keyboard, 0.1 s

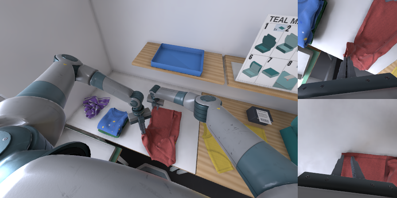R 58 797 517, 4 99 14, 95 1 -32, 28. L -36 691 265, 12 95 -30, 93 0 37, 2. Base. Head 18 52. Camera 1594, 0 79 61, 100 0 0

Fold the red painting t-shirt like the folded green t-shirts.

R> f1 L> x2
